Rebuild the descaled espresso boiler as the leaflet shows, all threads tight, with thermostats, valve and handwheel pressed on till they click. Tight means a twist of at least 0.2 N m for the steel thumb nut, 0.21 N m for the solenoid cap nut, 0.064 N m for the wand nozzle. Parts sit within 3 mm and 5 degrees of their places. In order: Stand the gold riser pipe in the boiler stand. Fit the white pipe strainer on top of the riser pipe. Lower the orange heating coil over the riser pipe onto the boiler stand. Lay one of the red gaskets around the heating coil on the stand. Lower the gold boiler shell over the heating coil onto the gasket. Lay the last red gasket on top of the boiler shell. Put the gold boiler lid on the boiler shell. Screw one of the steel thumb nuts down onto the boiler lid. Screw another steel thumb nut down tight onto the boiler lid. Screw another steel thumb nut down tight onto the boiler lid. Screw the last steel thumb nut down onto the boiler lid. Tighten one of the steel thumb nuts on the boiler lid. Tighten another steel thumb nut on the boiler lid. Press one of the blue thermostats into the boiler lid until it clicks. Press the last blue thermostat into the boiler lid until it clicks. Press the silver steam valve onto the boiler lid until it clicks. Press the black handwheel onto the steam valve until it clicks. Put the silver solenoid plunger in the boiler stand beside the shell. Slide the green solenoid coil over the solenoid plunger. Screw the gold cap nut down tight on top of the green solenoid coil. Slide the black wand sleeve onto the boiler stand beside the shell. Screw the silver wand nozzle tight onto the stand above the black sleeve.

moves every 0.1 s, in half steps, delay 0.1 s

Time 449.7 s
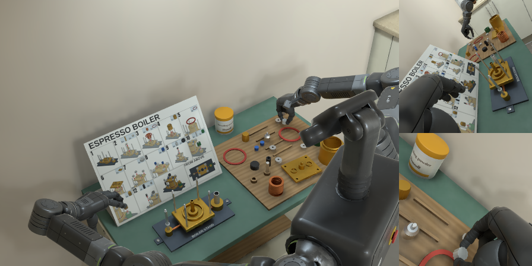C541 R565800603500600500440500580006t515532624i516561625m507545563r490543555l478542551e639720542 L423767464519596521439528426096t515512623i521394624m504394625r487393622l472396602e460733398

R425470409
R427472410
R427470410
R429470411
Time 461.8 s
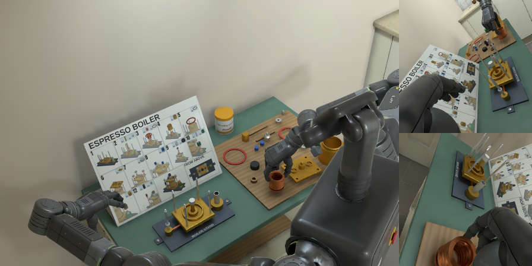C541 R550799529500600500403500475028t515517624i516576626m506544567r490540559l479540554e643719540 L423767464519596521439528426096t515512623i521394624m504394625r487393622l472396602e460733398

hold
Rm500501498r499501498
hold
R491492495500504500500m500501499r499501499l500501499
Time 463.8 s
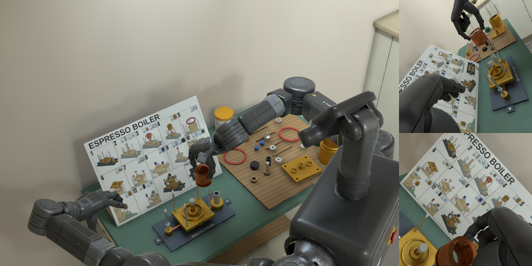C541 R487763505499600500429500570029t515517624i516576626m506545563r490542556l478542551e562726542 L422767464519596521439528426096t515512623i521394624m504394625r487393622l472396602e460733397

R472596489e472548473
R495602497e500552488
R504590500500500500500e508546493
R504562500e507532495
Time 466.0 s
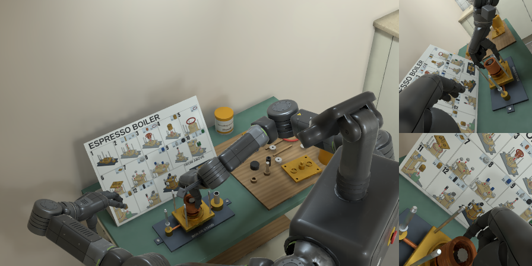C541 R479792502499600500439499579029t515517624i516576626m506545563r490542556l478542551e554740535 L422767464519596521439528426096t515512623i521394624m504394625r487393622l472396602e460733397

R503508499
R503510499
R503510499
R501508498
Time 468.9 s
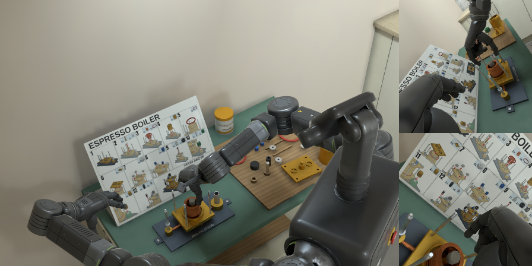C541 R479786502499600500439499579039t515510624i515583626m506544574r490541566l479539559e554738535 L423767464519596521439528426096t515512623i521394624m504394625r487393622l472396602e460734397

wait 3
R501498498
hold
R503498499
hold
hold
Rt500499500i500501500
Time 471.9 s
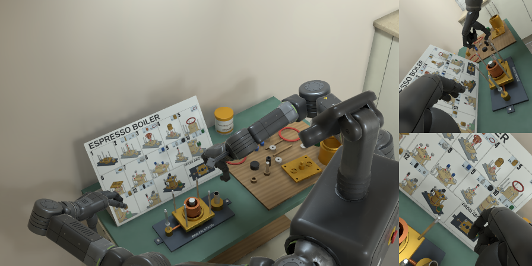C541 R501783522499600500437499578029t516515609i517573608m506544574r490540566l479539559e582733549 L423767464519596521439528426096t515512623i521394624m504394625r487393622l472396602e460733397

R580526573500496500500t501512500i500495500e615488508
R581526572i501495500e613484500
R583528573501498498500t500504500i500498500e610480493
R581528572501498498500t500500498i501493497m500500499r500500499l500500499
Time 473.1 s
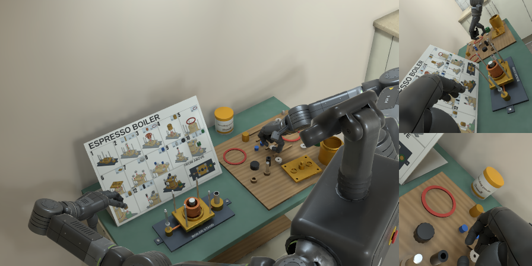C541 R550801567500600500432500574009t517530607i518563607m506544574r490540566l478539560e639720542 L423767464519596521439528426096t515512623i521394624m504394625r487393622l472396602e460733398

R578526570
R578526570500498500500
R575524566
R568520562503498499500
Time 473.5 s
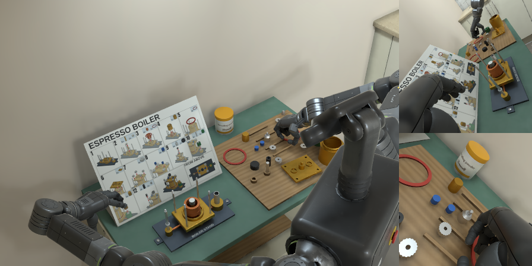C541 R567808582500600499431500573009t517530607i518564608m506544574r490540566l478539560e645717539 L423767464519596521439528426096t515512623i521394624m504394625r487393622l472396602e460733398

R550514545
R534508529
R515502513500498500500
hold
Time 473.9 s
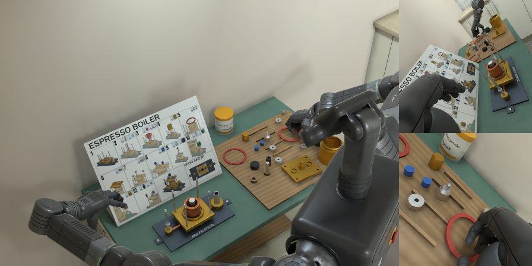C541 R578811593500600500431500572009t517530607i518564608m506544574r490540566l478539560e646716538 L423767464519596521439528426096t515512623i521394624m504394625r487393622l472396602e460733398

hold
hold
hold
hold
R499496495
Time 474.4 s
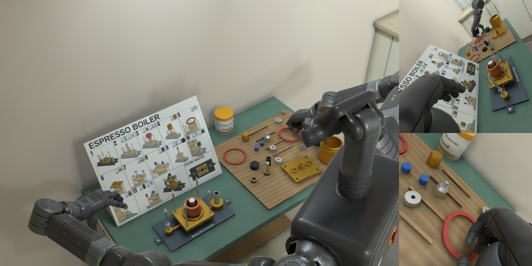C541 R579812593500600500430500572009t517530607i518564608m506544574r490540566l478539560e646716539 L423767464519596521439528426096t515512623i521394624m504394625r487393622l472396602e460733398

hold
R500496496
hold
hold
R502508497
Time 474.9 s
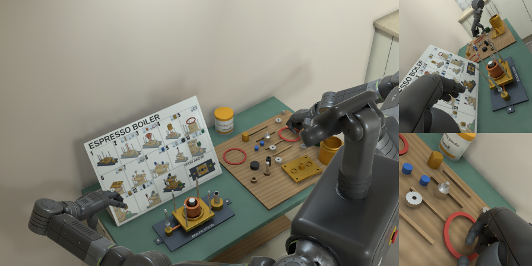C541 R578811593500600500430500572009t517530607i518564608m506544574r490540566l478539560e646716538 L423767464519596521439528426096t515512623i521394624m504394625r487393622l472396602e460733398

R503516495
R501520494
R500518496
R501514498
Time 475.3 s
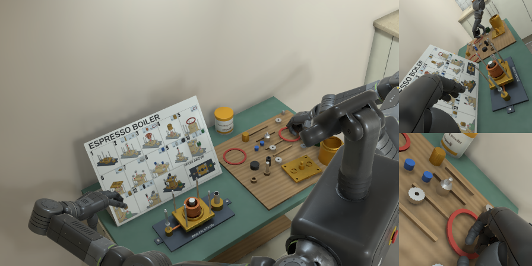C541 R579815593500600500430500572009t517530607i518564608m506544574r490540566l478539560e645717539 L423767464519596521439528426096t515512623i521394624m504394625r487393622l472396602e460733398

R501508498500502500500
hold
hold
hold
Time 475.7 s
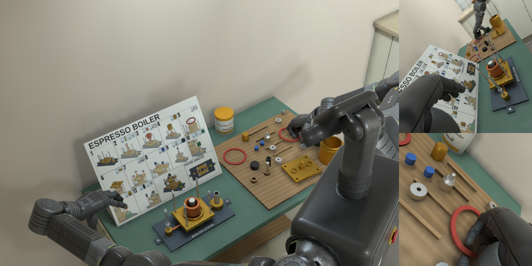C541 R579817593500600500431500572009t517530607i518564608m506544574r490540566l478539560e644718540 L423767464519596521439528426096t515512623i521394624m504394625r487393622l472396602e460733398

Rt500505499i500495500
hold
Ri500495500
Rt500502500i501495500
Ri501495500
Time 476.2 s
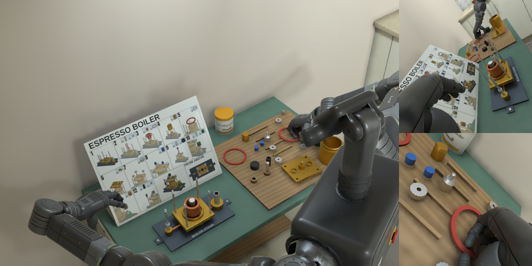C541 R579817593500600500431500572002t517535606i518559608m506543574r490540566l478539560e644718540 L423767464519596521439528426096t515512623i521394624m504394625r487393622l472396602e460733398

Rt500501500i501495500
Rt500502500i500495500
Rt500503500
Rt500501499i500499499r500500499l501500499
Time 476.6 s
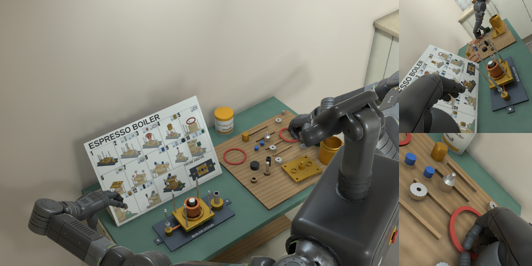C541 R579817593500600500431500572000t517536606i519554608m506543574r490540566l478539560e644718540 L423767464519596521439528426096t515512623i521394624m504394625r487393622l472396602e460733398

Rt501503498i501497497m500500497r500500497l501500497
R499494497
R499488497t501504498i501495498m500500497r500500497l501500497
R499484497m500500497r500500497l501500497
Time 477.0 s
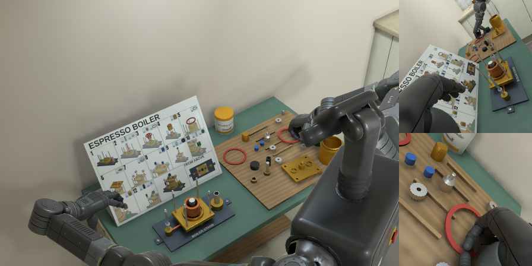C541 R579817592500600500431500572000t518536606i519553608m506543572r490540564l479539558e644718540 L423767464519596521439528426096t515512623i521394624m504394625r487393622l472396602e460733398

R501482498t500504498m500500497r500500497
R502480497m500500497r500500497l500501498
R502480497
R499478497m500500497r500501498l500501499
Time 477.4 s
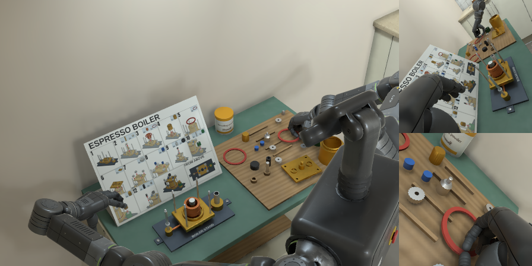C541 R579814593500600500431500572000t517536606i519553609m506544568r490540560l479539554e645717539 L423767464519596521439528426096t515512623i521394624m504394625r487393622l472396602e460733398

R499474497
R499478497m500501498l500501499
R501488498m500501498r500501499l500501499
hold
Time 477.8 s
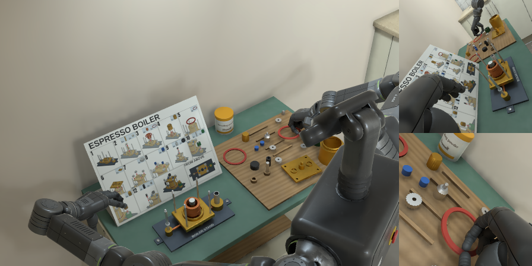C541 R579810592500600500431500572000t517536606i519553609m506544565r490541559l479540553e647715538 L423767464519596521439528426096t515512623i521394624m504394625r487393622l472396602e460733398

hold
Rr499501499
hold
hold
R503478495500498500500e514498492
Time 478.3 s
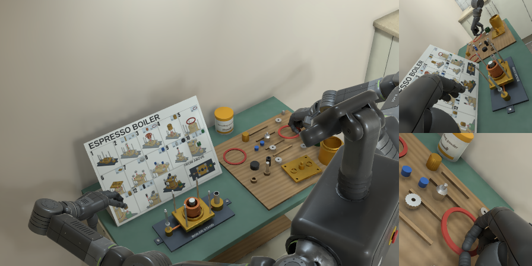C541 R579810593500600500431500572000t517536606i519553609m506545564r490542558l478541553e647715538 L423767464519596521439528426096t515512623i521394624m504394625r487393622l472396602e460733398

R509460492502494501500
R526442478502486504500
R545436466502476504500
R558448459502470504500e556472447
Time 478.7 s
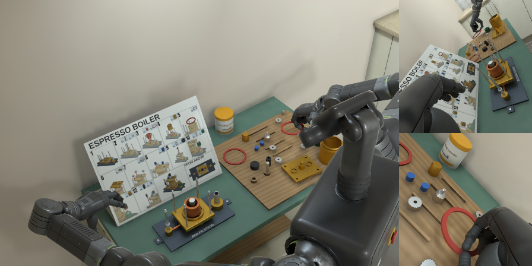C541 R582801590499600501426499567000t517536606i519553609m506545564r490542558l478541553e651712534 L423767464519596521439528426096t515512623i521394624m504394625r487393622l472396602e460734398

R560462456504466505500e560496440
R561476454503464506500e560514435
R564480451503462506500e558528430
R565482450505460507500
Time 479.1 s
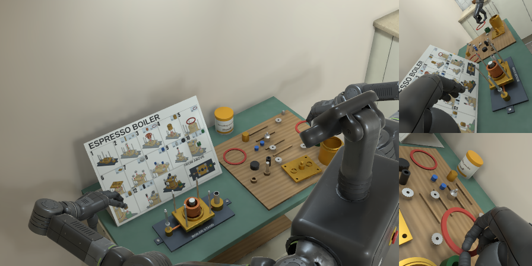C541 R595795582495600503413494548000t517536606i519553609m506545564r490542558l478541553e663709522 L423767464519596521439528426096t515512623i521394624m504394625r487393622l472396602e460733398

R566484448506460506500
R565488450506462506500
R561494454505464503500
R544504467503474502500
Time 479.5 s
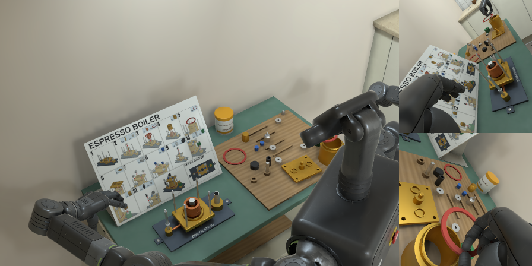C541 R608792571489599505403488523000t517536606i519553609m506545564r490542558l478541553e673717507 L423767464519596521439528426096t515512623i521394624m504394625r487393622l472396602e460733398

R523510483502486501500
R507514495
R501514498
R498508499
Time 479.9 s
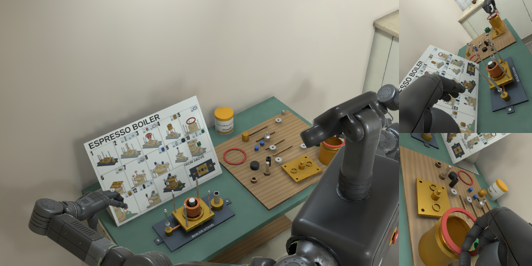C541 R613794568488599505402487513000t517536606i519553609m506545564r490542558l478541553e675721502 L423767464519596521439528426096t515512623i521394624m504394625r487393622l472396602e460733398

R498502499
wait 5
R499498502
hold
hold
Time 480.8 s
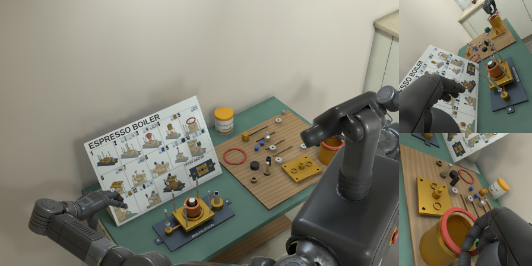C541 R613796568488599505402488514000t517536606i519553609m506545564r490542558l478541553e675721503 L423767464519596521439528426096t515512623i521394624m504394625r487393622l472396602e460733398

hold
R498498496
R497500494499500502500
R499506495
R499510497t501504499i501495496
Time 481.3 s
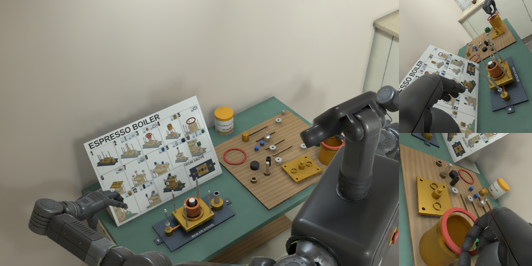C541 R612796568488599505402487514000t517536606i519553609m506545564r490542558l478541553e675721503 L423767464519596521439528426096t515512623i521394624m504394625r487393622l472396602e460733398

hold
hold
R498498499
hold
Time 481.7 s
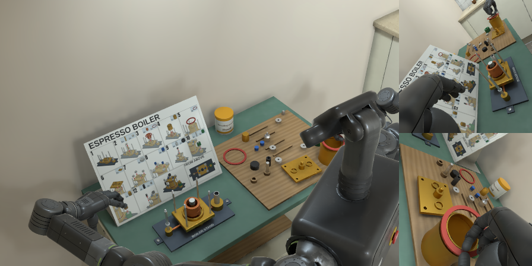C541 R612797568487599504402487514000t517536607i520552608m506545564r490542558l478541553e675722503 L423767464519596521439528426096t515512623i521394624m504394625r487393622l472396602e460733398

hold
Rt500503499i500499500
Rt500500499i500501501
Rt500499500i500502501
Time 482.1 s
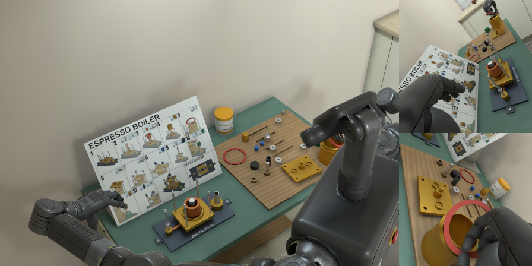C541 R612797568487599504402487514000t518535608i520551606m506545564r490542558l478541553e675722503 L423767464519596521439528426096t515512623i521394624m504394625r487393622l472396602e460733398

Rt500498500i500502500
Rt500495500i499508500m500499503r500500502l500500502
Ri499509500m500500506r500500504l500500503
Rt500498499i499507500m500499507r500499504l500500503
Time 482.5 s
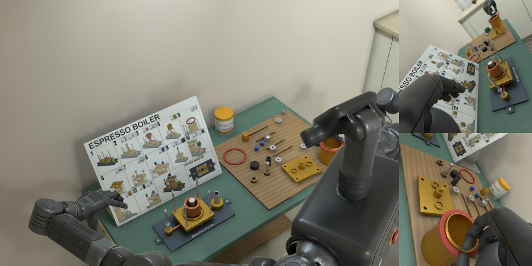C541 R612797568487599504402487514002t518533608i520555607m506544565r490542558l478541553e675722503 L423767464519596521439528426096t515512623i521394624m504394625r487393622l472396602e460733398

Rm500500506r500500503l500500503
R498490499i499501500m500500504r500500502l501498503
R498474499r500500502l501498503
R501462498m500500502r500500502
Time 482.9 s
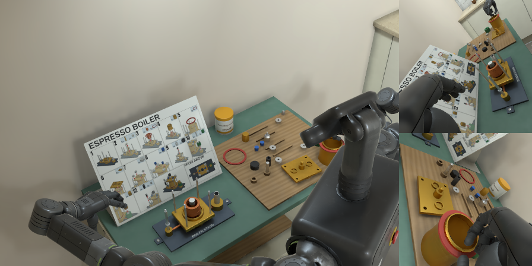C541 R612797568487599504402487514007t518531607i518562607m506544573r490542563l478540557e675722503 L423767464519596521439528426096t515512623i521394624m504394625r487393622l472396602e460733398

R501462498
R499472497r500499501l500500501
Rr500499501
R498494499
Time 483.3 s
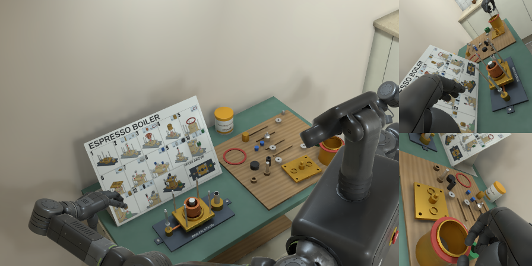C541 R612790568487599504402487514007t518531607i518562607m506543574r490541565l479539559e676719502 L423767464519596521439528426096t515512623i521394624m504394625r487393622l472396602e460733398

Rr500499501
hold
Rt500492509i502493502m499495502r500496503l502496501
Rt502492512i503493502m499499507r500500508
Rt502490512i503505505m499504511r499502511l502496501
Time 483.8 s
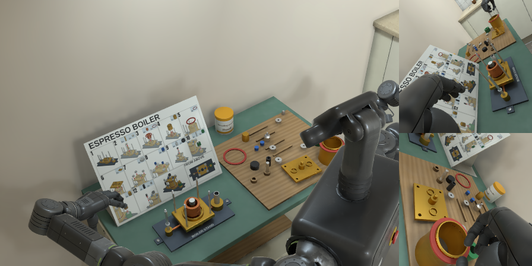C541 R612790568487599504402487514008t518527612i519559609m506541576r490538568l479537561e676719502 L423767464519596521439528426096t515512623i521394624m504394625r487393622l472396602e460733398

Rt500485509i501507505m499505512r499503511l502498502
Rt498481506i500508505m500506511r499505511
Rt497479503i499504504m500508511r499506511
Rt498482501i500504504m500509511r499507511
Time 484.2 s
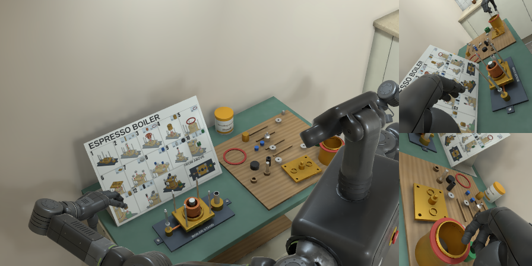C541 R612790568487599504402487514033t518508624i521565615m505547591r489542582l481534563e676719502 L423767464519596521439528426096t515512623i521394624m504394625r487393622l472396602e460733398

Rt498486500i500504504m500510510r500508510
Rt499490499i500504503m500511510r501510510
Rt499493499i500505503m499513509r500511509
Ri500505503m499514508r500512509
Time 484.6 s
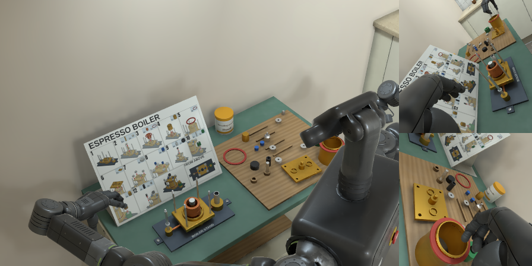C541 R612790568487599504402487514060t516491624i521570620m505560605r489553596l482534563e676719502 L423767464519596521439528426096t515512623i521394624m504394625r487393622l472396602e460733398

Ri500505503m500515507r499513508
Ri500505503m500516506r500514507
Ri500505502m500514505r500512506
R494498499502506497500i500506502m500510504r500509505
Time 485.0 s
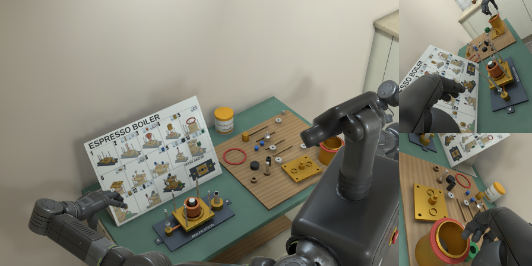C541 R612790568487599504402487514076t515488623i521578624m505580614r488570606l482534563e676719502 L423767464519596521439528426096t515512623i521394624m504394625r487393622l472396602e460733398

R484500496502516492500i500506502m500507504r500506504
R470502492501528487500i500506501m500506504r500505504
R462502490503538483500i500506501m500506503r500505504
R459502491504540484500i500506501m500506503r500505504e478414531
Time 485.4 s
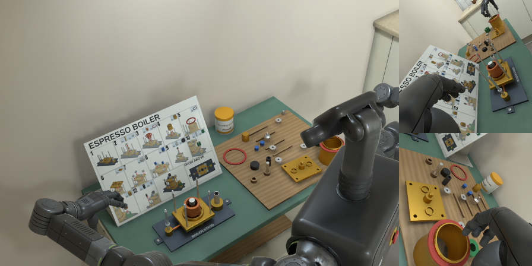C541 R609791568495600506404493528085t515488623i521585626m505590619r488578612l482534563e676714502 L423767464519596521439528426096t515512623i521394624m504394625r487393622l472396602e460733398

R466502492506534490500i500505501m500506503r500505503e466412540
R474500492503522495500i500506500m500506503r500505503
R485500494501510498500i500506500m500506502r500505503
R495498497i500506499m500506502r500505503
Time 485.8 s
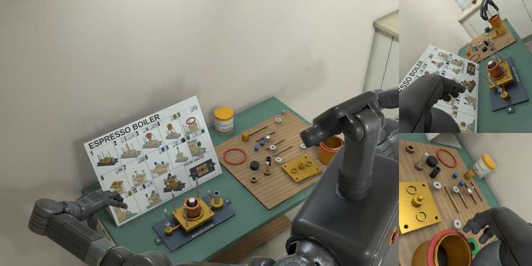C541 R603791566504599509411499546093t515488623i521593627m504598623r488585617l482534563e669697510 L423767464519596521439528426096t515512623i521394624m504394625r487393622l472396602e460733398

Ri500506499m500506502r500506502
Ri500506499m500505501r500506502
Rr499506502
Ri500505499r499506501
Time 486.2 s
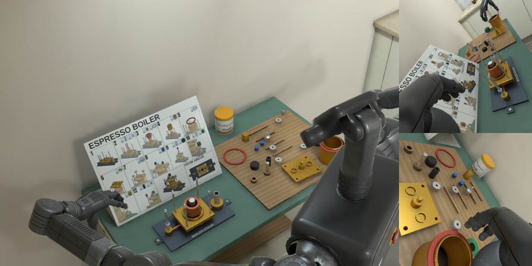C541 R603791566504599509412499547096t515488623i521602625m504605625r488593620l482534563e668696511 L423767464519596521439528426096t515512623i521394624m504394625r487393622l472396602e460733398

R498500499i500503499r500502500
R499508497i500503499r500502500
R499516497
R499518497
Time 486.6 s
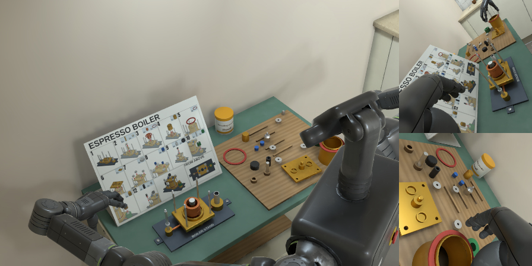C541 R603793566504599510412499547096t515488623i521605624m504606625r488597621l482534563e668696511 L423767464519596521439528426096t515512623i521394624m504394625r487393622l472396602e460733398

R499518497r500501500
R499516497
R499512497
Rr500501500
